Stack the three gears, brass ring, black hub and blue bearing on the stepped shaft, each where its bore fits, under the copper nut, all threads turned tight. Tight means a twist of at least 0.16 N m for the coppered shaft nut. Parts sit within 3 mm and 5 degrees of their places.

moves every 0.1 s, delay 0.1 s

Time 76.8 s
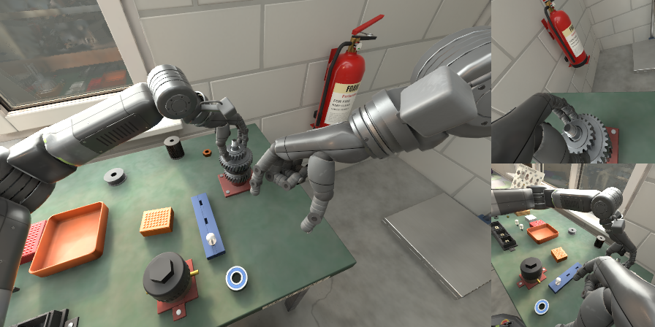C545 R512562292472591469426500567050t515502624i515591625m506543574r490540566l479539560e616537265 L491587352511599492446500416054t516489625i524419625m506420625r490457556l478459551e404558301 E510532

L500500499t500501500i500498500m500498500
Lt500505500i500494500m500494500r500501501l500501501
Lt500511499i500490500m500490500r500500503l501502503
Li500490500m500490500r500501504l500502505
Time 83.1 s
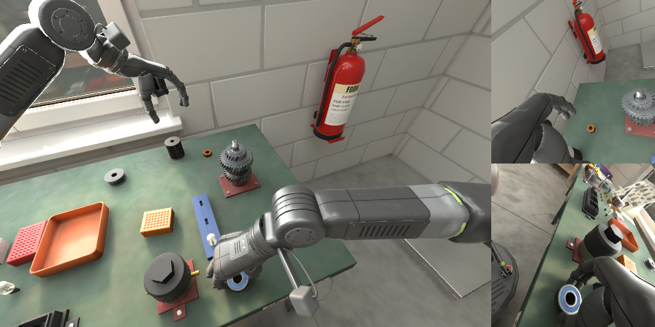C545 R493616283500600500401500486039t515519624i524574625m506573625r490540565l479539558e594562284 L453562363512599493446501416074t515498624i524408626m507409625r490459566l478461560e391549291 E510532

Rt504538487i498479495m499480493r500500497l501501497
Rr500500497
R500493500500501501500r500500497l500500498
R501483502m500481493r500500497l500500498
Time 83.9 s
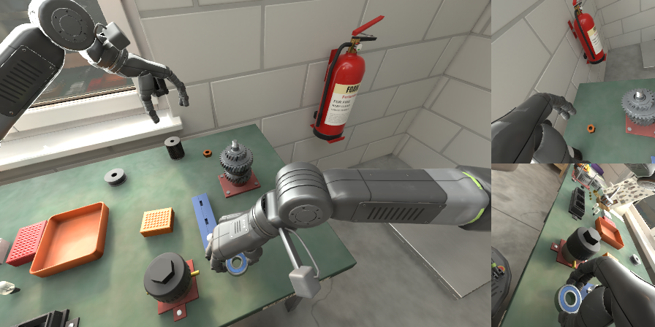C545 R494602292500600500400500498038t515519624i525573626m505572625r490541558l479541553e595554284 L453562363512599493446501416074t515498624i524408626m507409625r490459566l478461560e391549291 E510532

R503458542500515500500r500501498l500501498e497475501
R503458543500516500500e494474502
R503459542500516500500e492476502
R503460543500516500500r499502499e490478502
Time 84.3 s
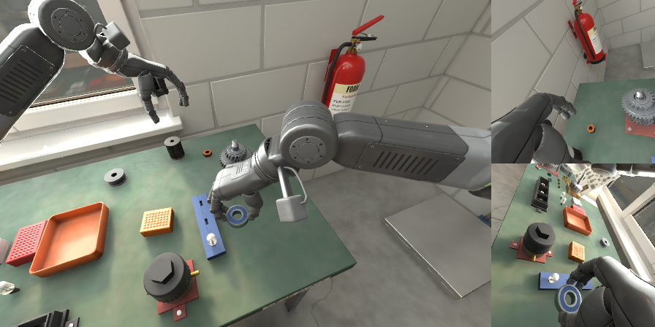C545 R495585309500600499402500519038t515519625i525573626m505572625r490542556l478542551e593544284 L453562363512599493446500416074t515498624i524408626m507409625r490459566l478461560e391549291 E510532

R503461545501516500500
R503465547501517500500
R504470550501518500500
R504476553500518500500e477485506
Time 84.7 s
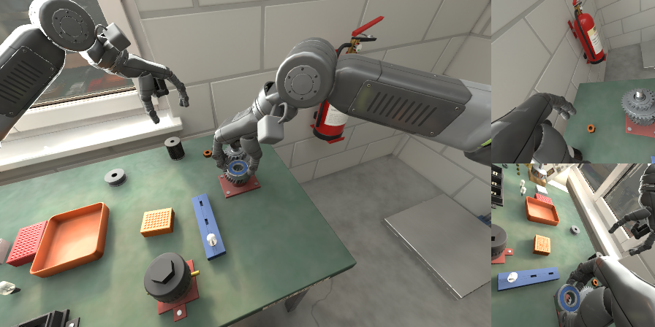C545 R496571332500600500411500545038t515519624i525573626m505572625r490543556l478542551e587537286 L453562363512599493446500416074t515498624i524408626m507409625r490459566l478461560e391549291 E510532

R504484554500518500500e474489507
R504492553501518500500e472493508
R504500546501515500500
R503504534501511500500
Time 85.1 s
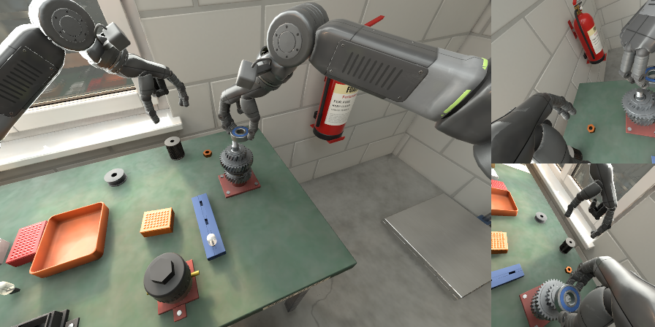C545 R497568352500600499423501564038t515519624i525573626m505572625r490543556l478542551e577533288 L453562363512599493446500416074t515498624i524408626m507409625r490459566l478461560e391549291 E510532

R502505520501507500500
R501502508
hold
R501499498501500500500
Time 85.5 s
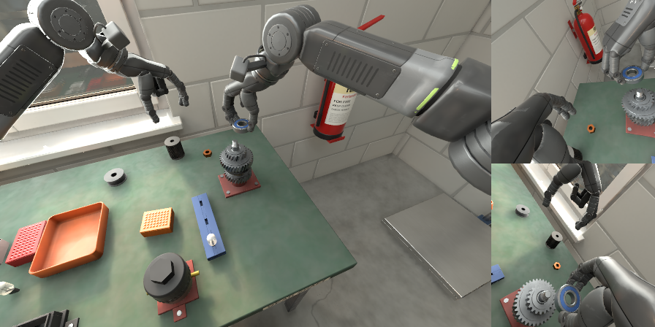C545 R497569356500600499426500567038t515519624i525573626m505572625r490543556l478542551e573534289 L453562363512599493446501416074t515498624i524408626m507409625r490459566l478461560e391549291 E510532

R501499498
hold
R500499498
R495501493
R490505487
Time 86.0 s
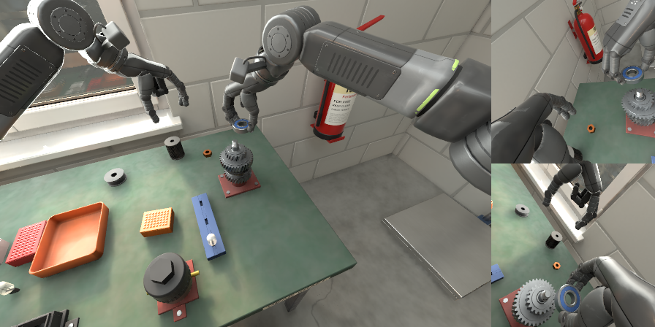C545 R497570356500600500426500568038t515519624i525573626m505572625r490543556l478542551e574534289 L453562363512599493446501416074t515498624i524408626m507409625r490459566l478461560e391549291 E510532

R488509486
R491513489
R495514493
R499514497
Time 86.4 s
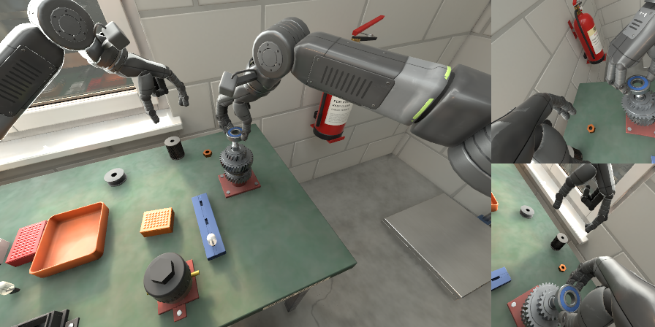C545 R492575351500600500426500567038t515519624i525573626m505572625r490543556l478542551e574536290 L453562363512599493446501416074t515498624i524408626m507409625r490459566l478461560e391549291 E510532

R501512499e500505501
R501511499t503538486i497479494m501482494e500504501
R501510498
R501510498
